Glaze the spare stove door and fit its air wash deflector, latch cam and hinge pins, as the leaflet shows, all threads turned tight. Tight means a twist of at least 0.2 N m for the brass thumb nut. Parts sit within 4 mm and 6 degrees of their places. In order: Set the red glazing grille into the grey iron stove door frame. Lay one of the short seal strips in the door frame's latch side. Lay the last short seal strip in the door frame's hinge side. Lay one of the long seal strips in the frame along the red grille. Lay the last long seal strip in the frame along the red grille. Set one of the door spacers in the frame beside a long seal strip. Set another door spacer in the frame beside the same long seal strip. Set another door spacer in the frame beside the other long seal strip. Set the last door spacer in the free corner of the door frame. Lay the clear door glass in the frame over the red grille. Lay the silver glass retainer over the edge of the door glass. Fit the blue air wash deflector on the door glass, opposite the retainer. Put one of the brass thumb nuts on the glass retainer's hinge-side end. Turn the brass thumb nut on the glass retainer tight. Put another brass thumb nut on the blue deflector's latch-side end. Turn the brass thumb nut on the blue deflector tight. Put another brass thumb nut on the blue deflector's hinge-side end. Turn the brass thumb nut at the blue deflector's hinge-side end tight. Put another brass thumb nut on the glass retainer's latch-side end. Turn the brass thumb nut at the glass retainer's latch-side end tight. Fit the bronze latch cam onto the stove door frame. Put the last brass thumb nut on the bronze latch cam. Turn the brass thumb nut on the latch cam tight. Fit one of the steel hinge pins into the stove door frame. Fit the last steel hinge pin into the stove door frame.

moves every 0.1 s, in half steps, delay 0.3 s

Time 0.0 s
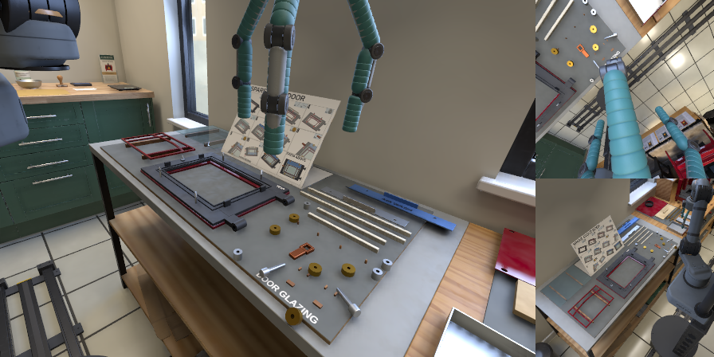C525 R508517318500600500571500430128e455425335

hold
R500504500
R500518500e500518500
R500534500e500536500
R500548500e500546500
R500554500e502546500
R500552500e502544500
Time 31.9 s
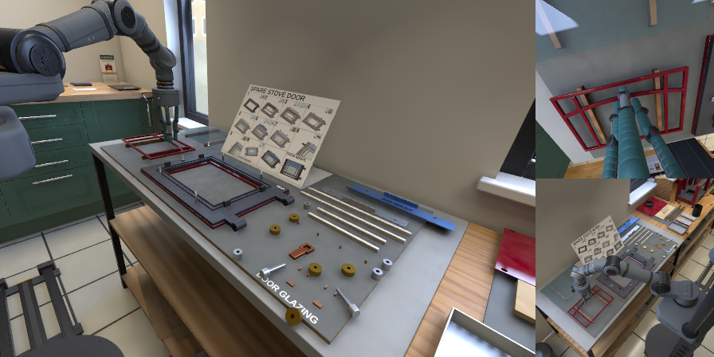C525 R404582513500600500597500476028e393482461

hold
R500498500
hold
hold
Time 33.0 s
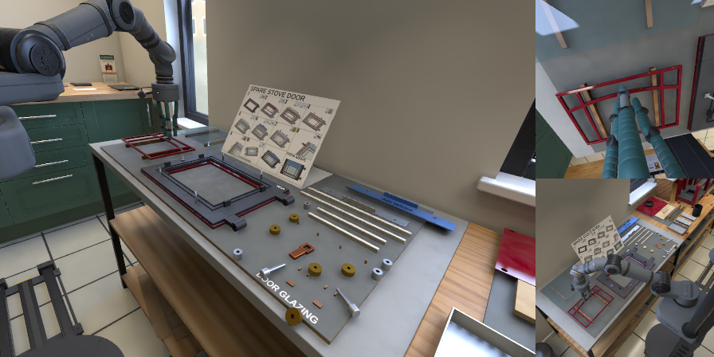C525 R404580513500600501597500476028e393481461

R498526500500502502500
R500522500
R502512500500500500500
R500504500
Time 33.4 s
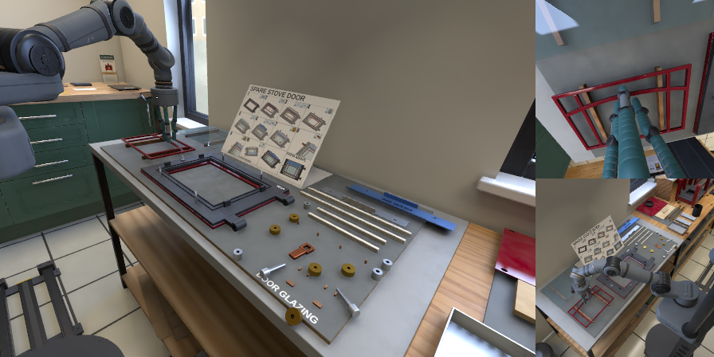C525 R402585513500600500597500476028e392483462

hold
R500500500500500500472
hold
hold
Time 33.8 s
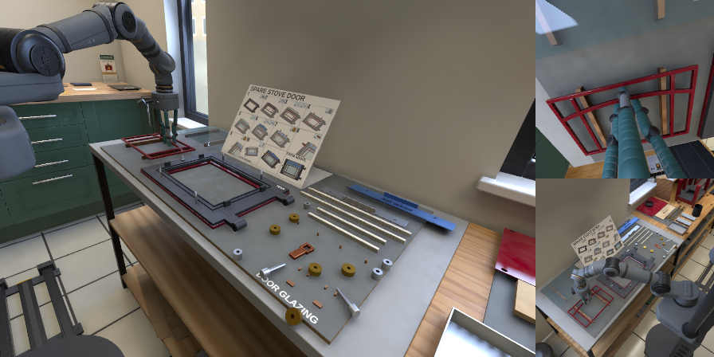C525 R402588513500600500597500475028e392485463

hold
hold
hold
hold
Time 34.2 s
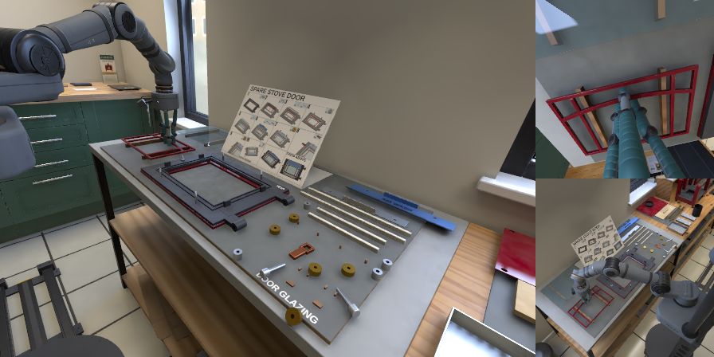C525 R402588513500600500597500475016e392485463

hold
hold
hold
R500482500
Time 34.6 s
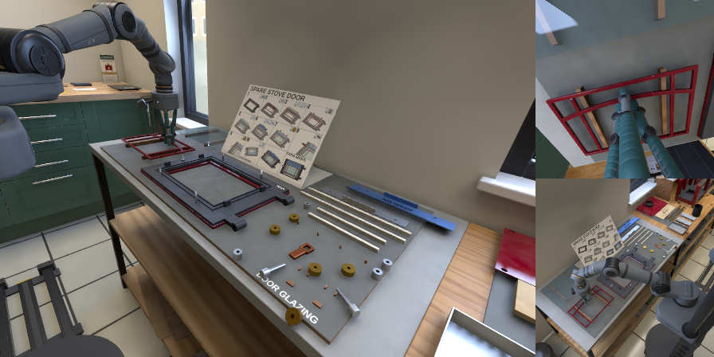C525 R402588513500600500597500475015e392485463

R504464498
R512442485
R527432467
R549446449
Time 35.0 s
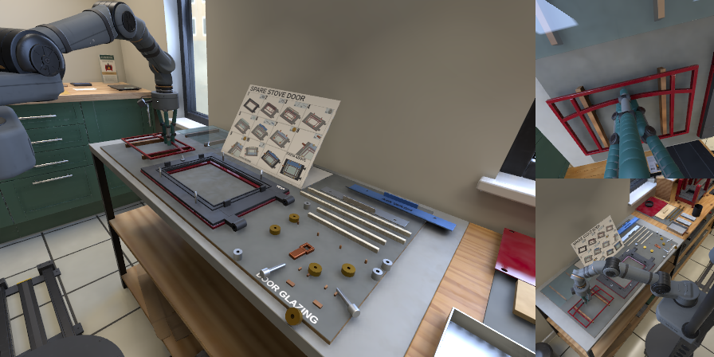C525 R403586513500600500597500475015e392483462

R565470433
R573488426
R573494426
R573496424
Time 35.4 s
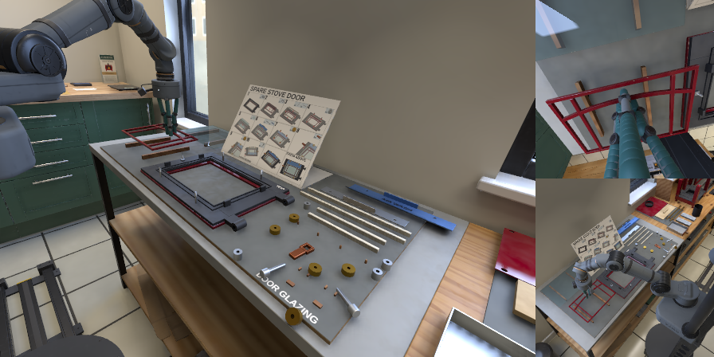C525 R410575505500600501597500476015e398471454

R571496424
R573496424
R573498424
R571498426
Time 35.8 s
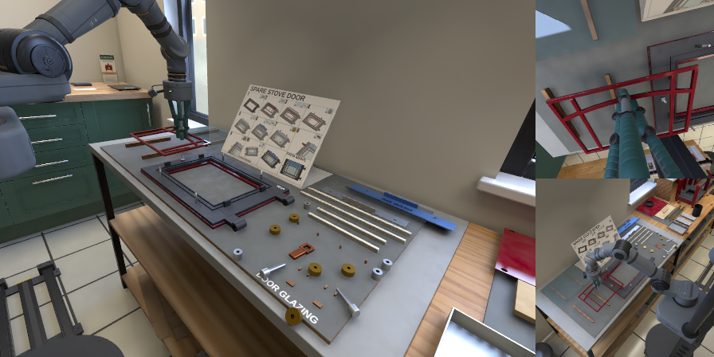C525 R426574490500600501597500476015e408465445

R571496426
R571496424
R573496424
R573496424
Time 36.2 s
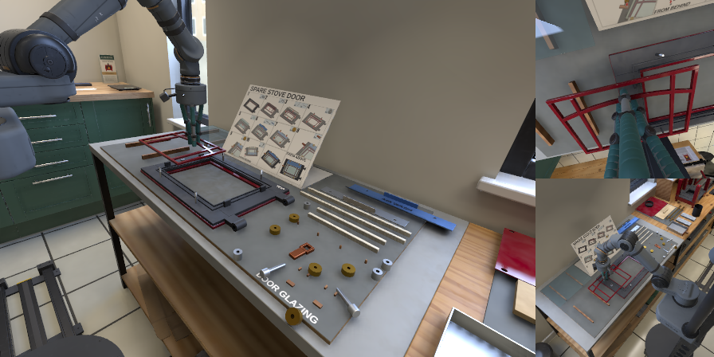C525 R442574474500600501597500476015e419461435

R571498424
R571498426
R569502431
R551516449
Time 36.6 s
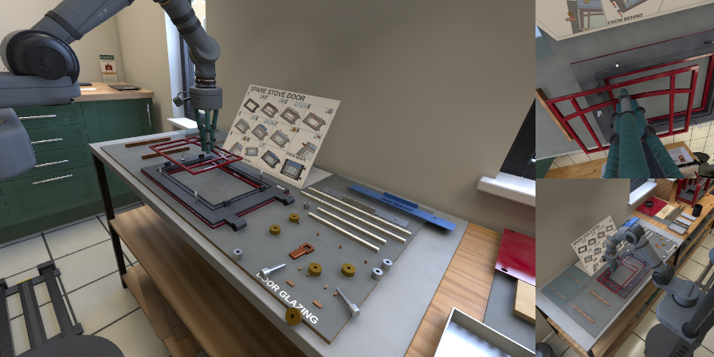C525 R458574458500600501597500476015e430460425

R529532467
R511530487
R502520496
R498510498
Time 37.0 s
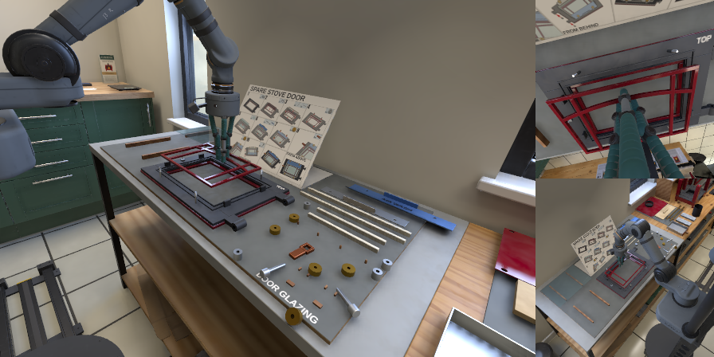C525 R471577445500600501597501475015e439463419

R500506498
hold
R498498500
R498496500
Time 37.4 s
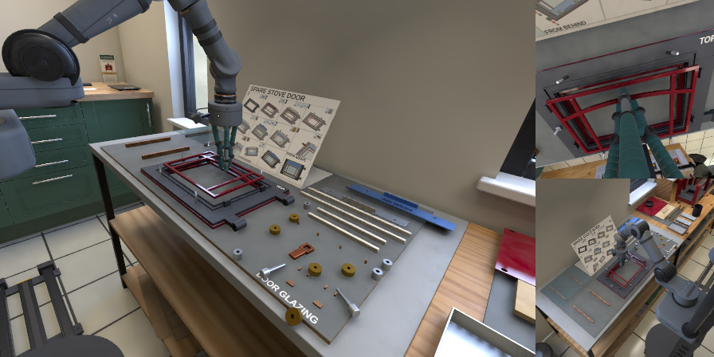C525 R472582444500600500597500475015e440465420

hold
hold
hold
hold
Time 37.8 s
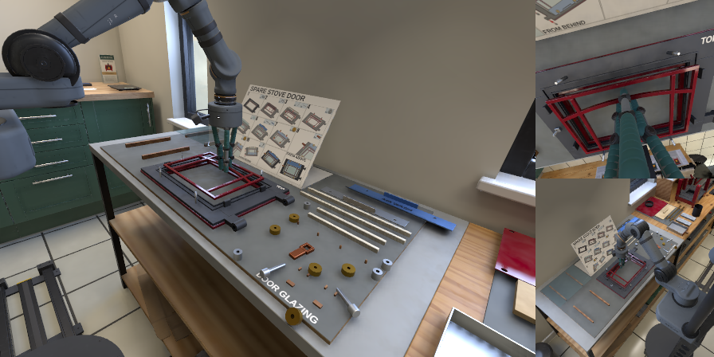C525 R472583444500600500597500475015e440465420

R500500500
R500504500502500500500
R500506500
R500508500502502500500
R500508500
R498508500500500500500
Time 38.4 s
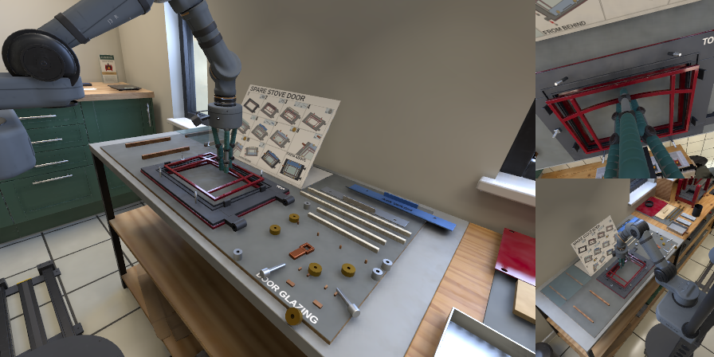C525 R472584445501600502597500475015e441466420

R498506498
R496504496
R496504496498500502500
R498504498496500502500
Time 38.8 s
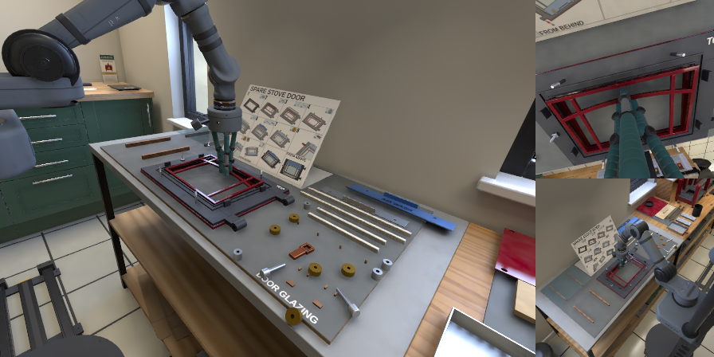C525 R472586445501600503597499475015e442467420

R500506500494500505500
R498508500495500507500
R500508500494500505500
R500508498496500502500
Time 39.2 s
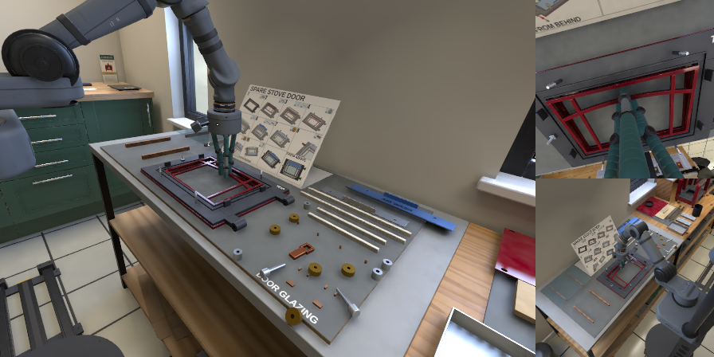C525 R472588444500600501597500475015e442468421

R498504500498500502500
hold
hold
hold
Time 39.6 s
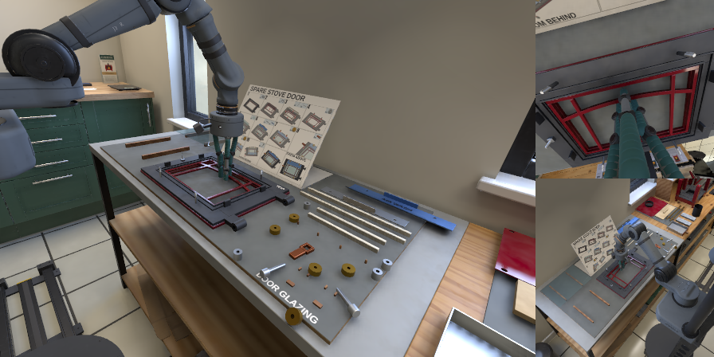C525 R472590444498600498597502475015e444471422

hold
hold
R500496500
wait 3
R500500500500500500512
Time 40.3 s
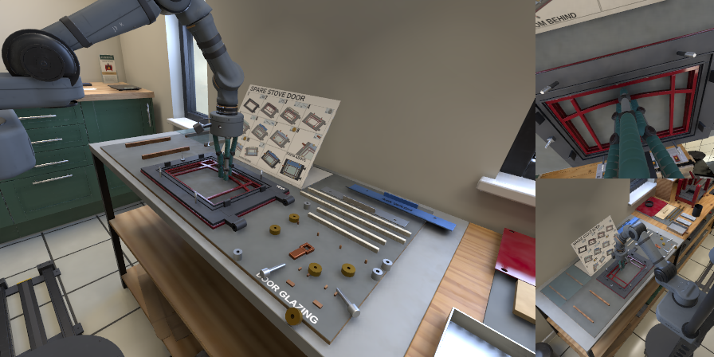C525 R472590444497600498597502475015e444471422

hold
hold
hold
hold
hold
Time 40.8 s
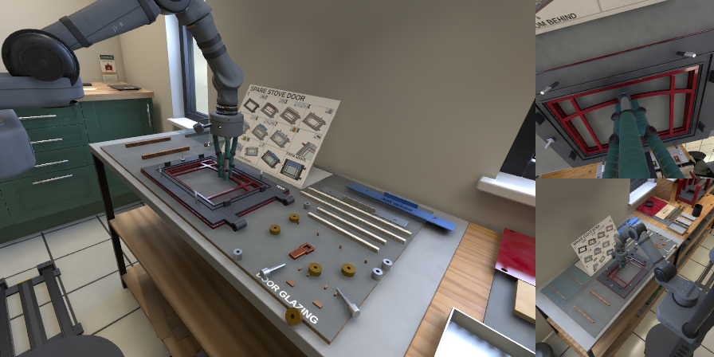C525 R472590444498600498597502475026e444471422

R498484498500508500500
R498466500500518500500
R502442500502530498500
R510428499502538496503
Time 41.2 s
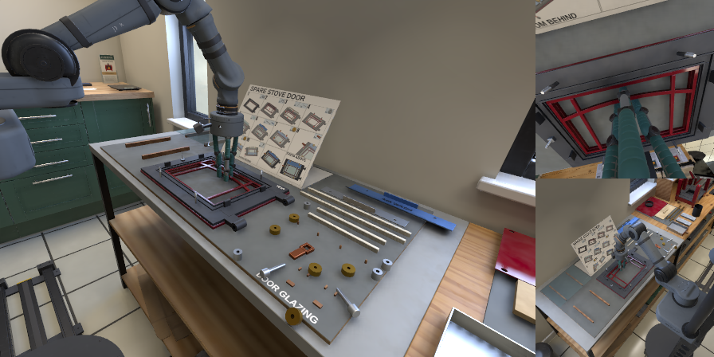C525 R472589444497600498596502473027e443470422

R524440498502536498500
R538466496500532500500
R542488494500544500500
R536500494500558500500
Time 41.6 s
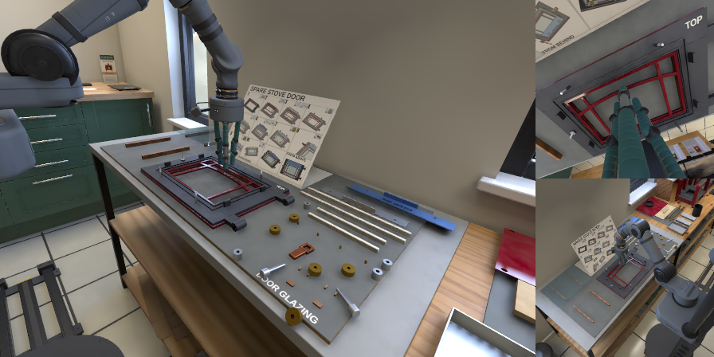C525 R474576444499600500587501450030e439463418

R532500497500564500500
R532500497500566498500
R532500497500562498500
R528500497500552500500
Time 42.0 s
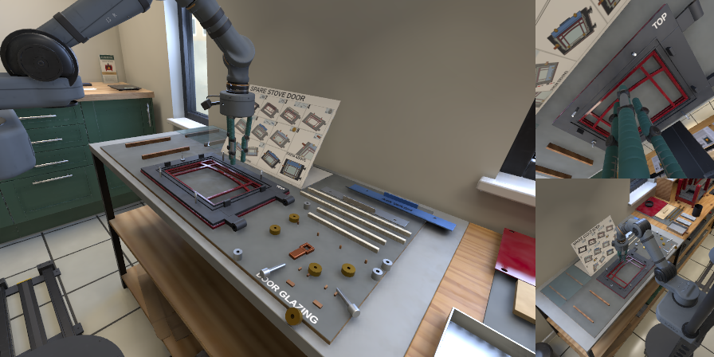C525 R482574443499600500561501421030e443466417

R518500498500530500500
hold
hold
hold
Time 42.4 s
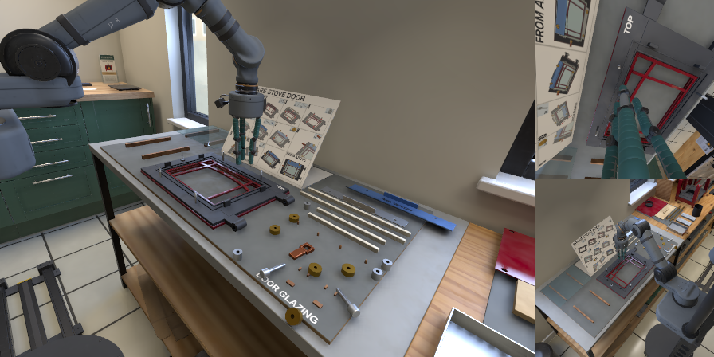C525 R487574443499600500529500404030e445468417

B500498500
R500500500500500500500 B500490500
B500479500
B500468500
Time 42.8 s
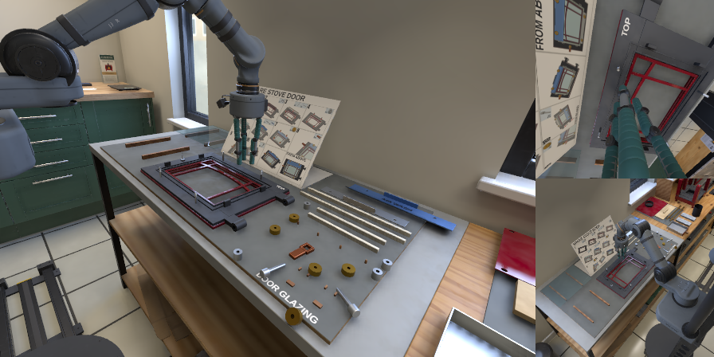C525 R488574442500600500528500404030e446469416

B500459501
B500450501
B500444501
B500438501
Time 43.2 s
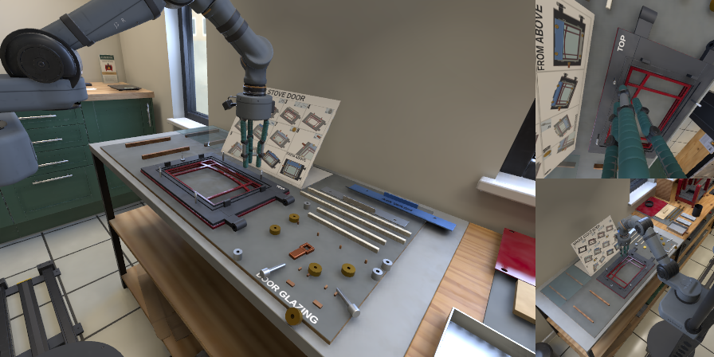C525 R496574434500600500528500404030e454469408

B500434501
B500432500
B500433500
B500435501
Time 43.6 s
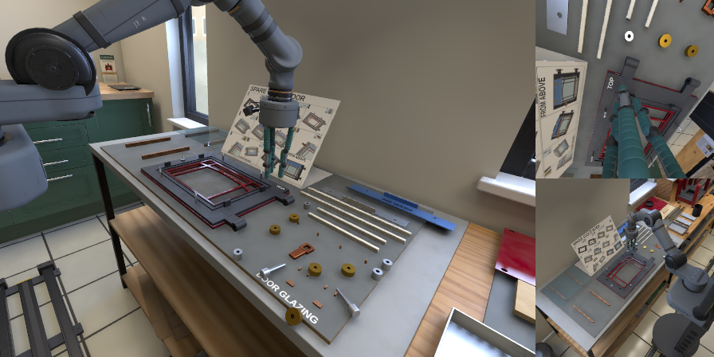C525 R515574416500600500528500404030e473469390

B500438501
B500442501
B500449501
B499457501
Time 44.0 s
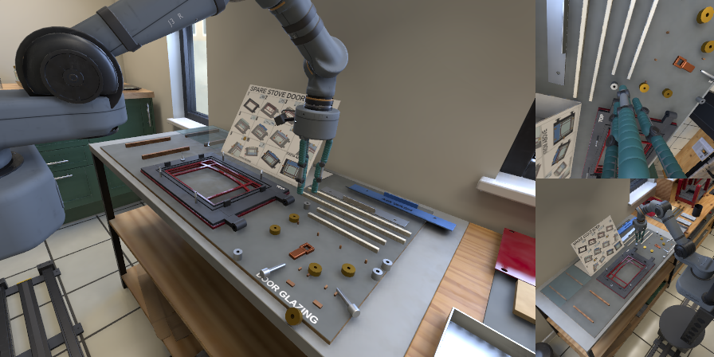C525 R535574396499600500528500404030e493469370

B499467500
B500478500
B501488500
hold
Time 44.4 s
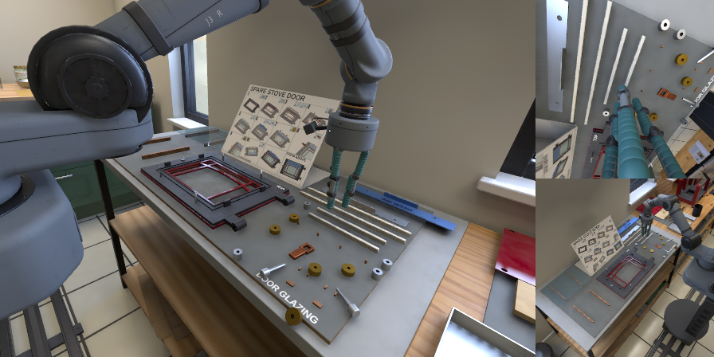C525 R548574383499600500528501404030e507469357

hold
hold
hold
hold
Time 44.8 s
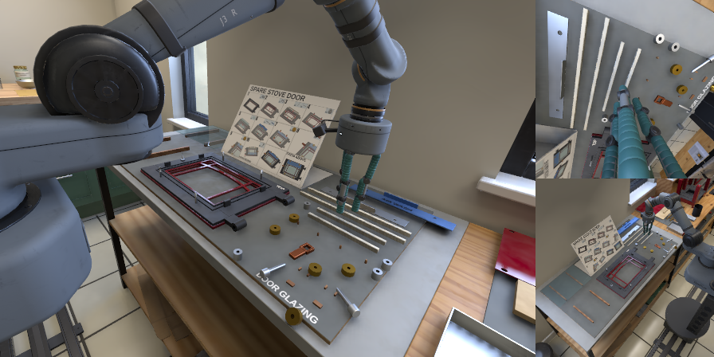C525 R551574381499600500528500404030e509469355

R504516498
R505532493
R505534491500502500500
R505528493
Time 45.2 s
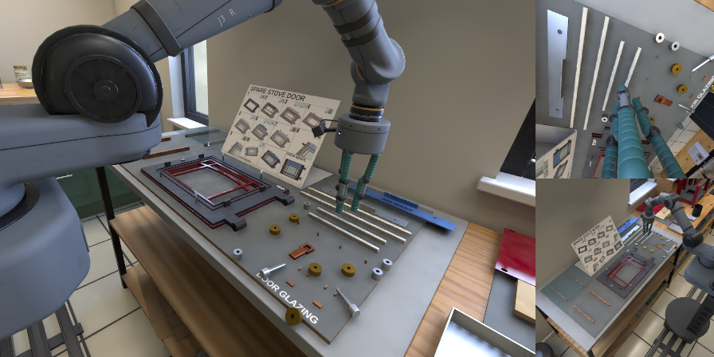C525 R551575381500600500528500404030e509470355

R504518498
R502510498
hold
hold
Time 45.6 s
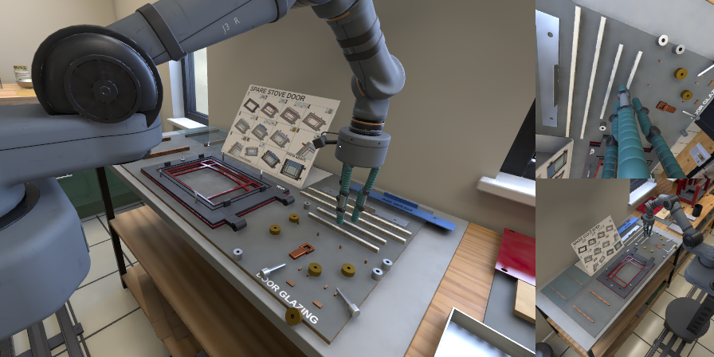C525 R552581380499600500528500404030e512473355

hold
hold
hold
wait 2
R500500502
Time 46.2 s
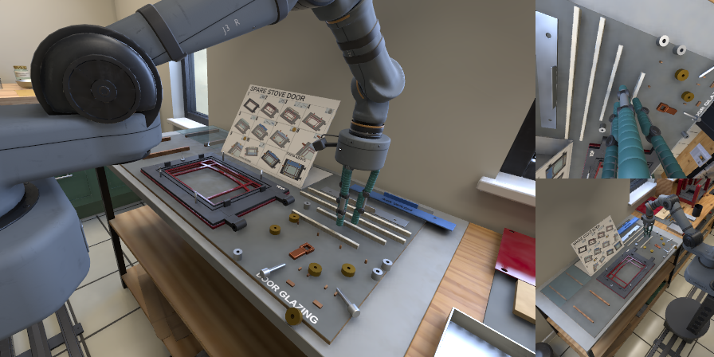C525 R552582380500600500528500404030e512473355

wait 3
R483500506
R465500514
R452498519
R448498519500500498500
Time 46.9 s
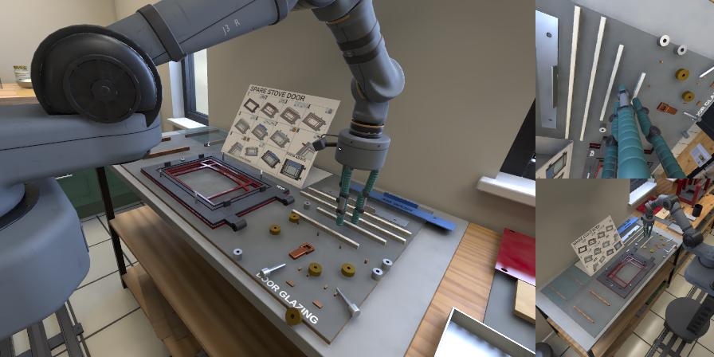C525 R551582380500600500527500404030e511473356

R459500514
R473500509
R484500506
R490500505
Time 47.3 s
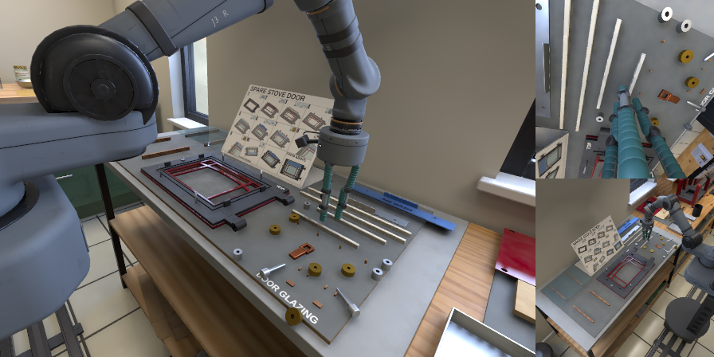C525 R541582384501600500528500404030e505468359

hold
R498500500
hold
hold
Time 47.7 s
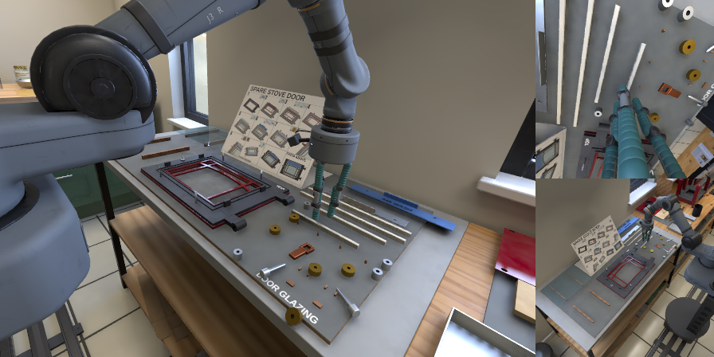C525 R538582385501600500528500404030e503468360

hold
R500516500500498500500
R500532498
R500536498
R500532500
R500518500500500500500
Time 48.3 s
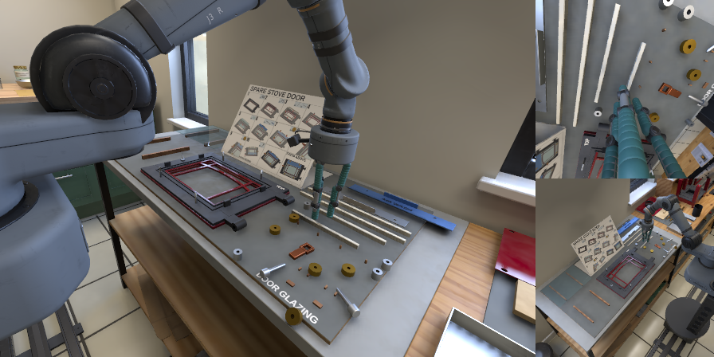C525 R538584385500600500529500404030e504470361

R500506500
hold
R500500500500500500470
hold
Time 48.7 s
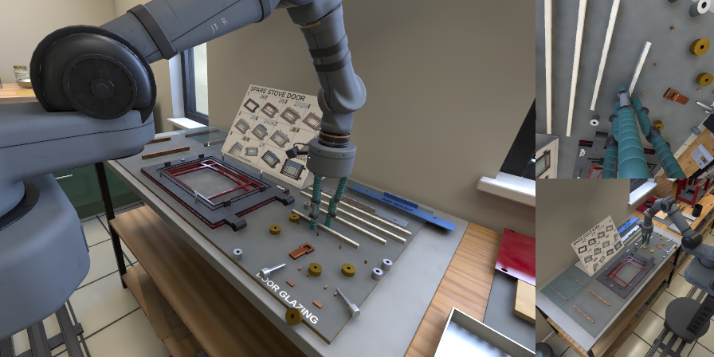C525 R538589385500600500529500404030e506472362

hold
hold
hold
hold
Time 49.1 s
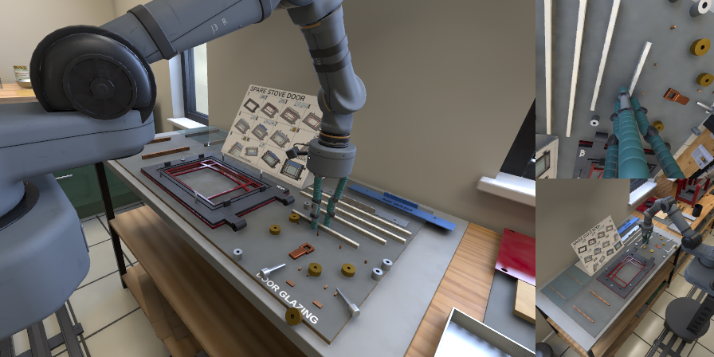C525 R538589385500600500529500404016e506472362

hold
hold
hold
hold
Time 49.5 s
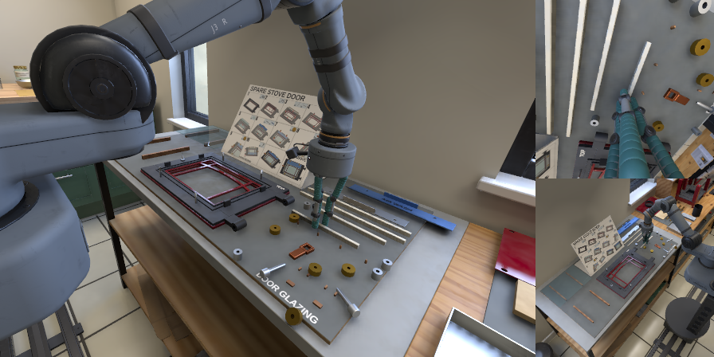C525 R538589385500600500529500404014e506472362

R500480500500496500500
R496458502500490500500
R487438509500482502500
R472430521500474502500
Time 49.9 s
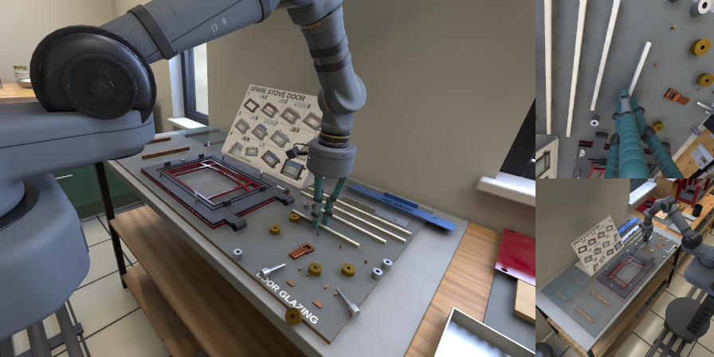C525 R538588385500600500530500405014e505471361

R446446540498470500500
R423470556498468500500
R412488565498470500500
R408496566498474502500
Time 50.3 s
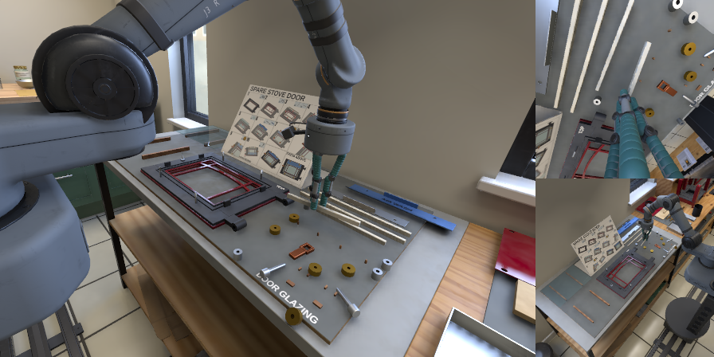C525 R532575389500600501546501411014e498463361

R410500564500476502500
R408500566500476502500
R410500566500472500500
R410500568500464500500
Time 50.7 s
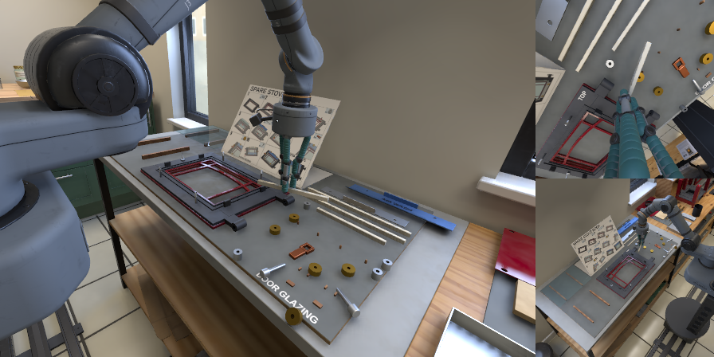C525 R513573403500600499563500422014e485460370

R408500566502460502500
R410500566502458502500
R410500566502458502500
R410500566500460500500
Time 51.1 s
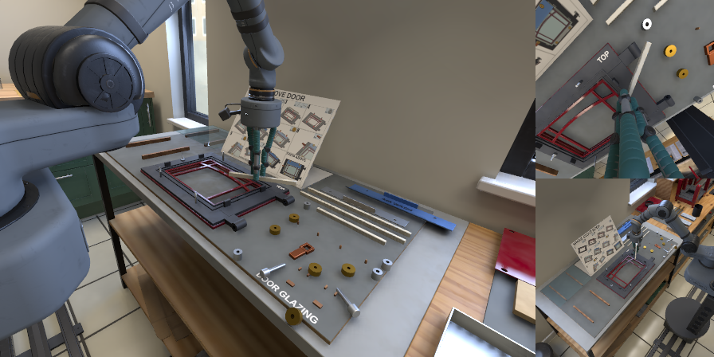C525 R493573417500600499580500441014e473461378

R410500566500462500500
R410500566500462500500
R410500568502462500500
R410500566502462500500
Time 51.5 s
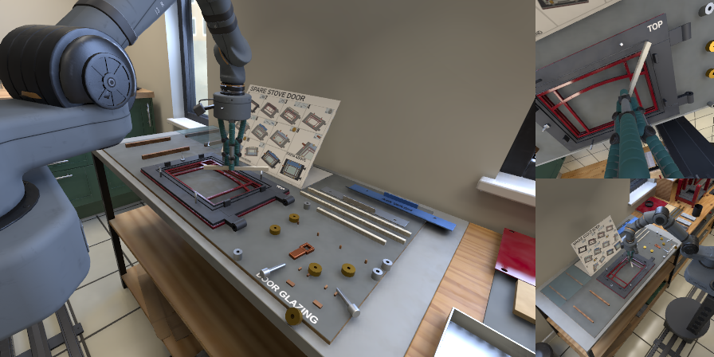C525 R474573430500600499594500467014e460464386

R410500564502462502500
R410500566502462502500
R410502566502462500500
R414504563500462500500
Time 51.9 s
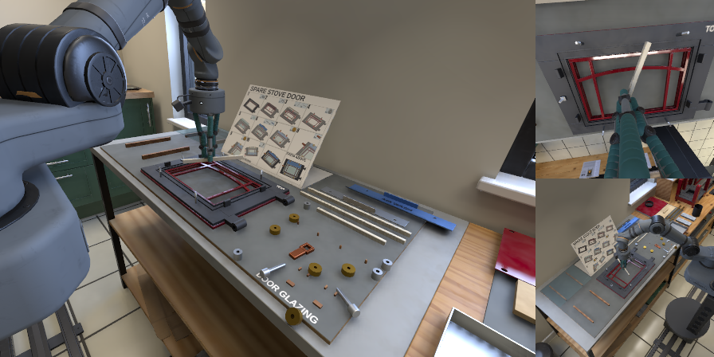C525 R454573444500600499600500495014e448470394

R429516552502470500500
R448528540502478500500
R472532523502488502500
R491526509502496502500
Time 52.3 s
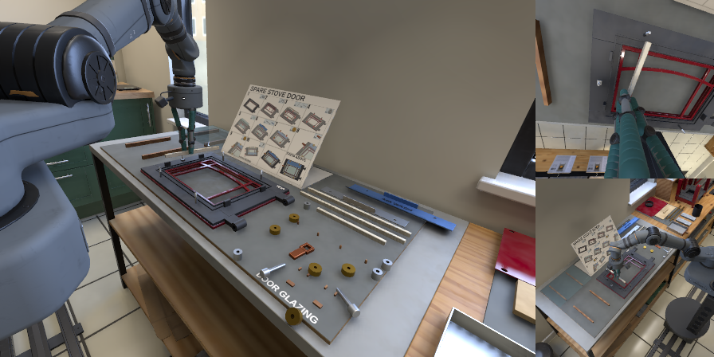C525 R436575457500600499598500522014e437482402

R502518504
R502510500
hold
hold
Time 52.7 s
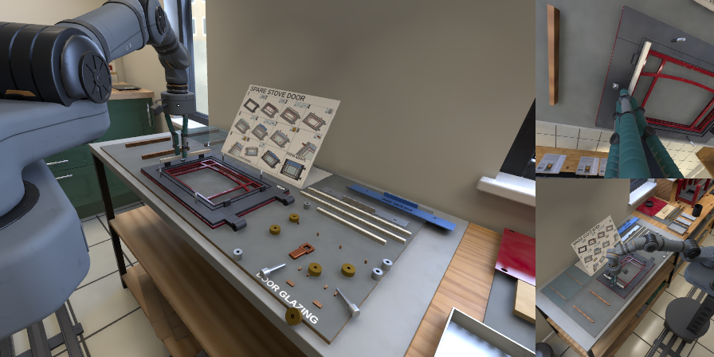C525 R432580460500600500596500527014e435488404

R500500500
hold
hold
hold
hold
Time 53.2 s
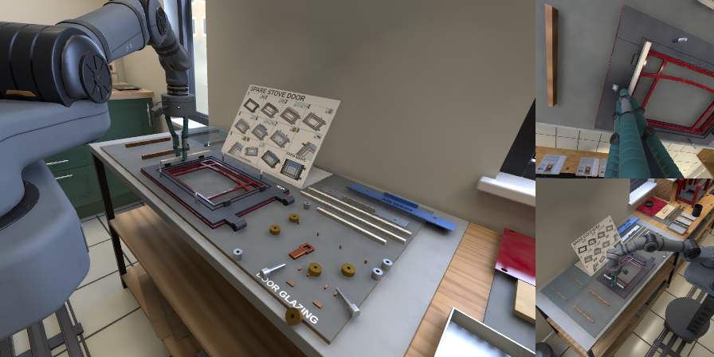C525 R432581460500600500596500527014e435488404

R500502498
R500506498498500500500
R500508498
R500508498
R500508498
R500508498
R500510500
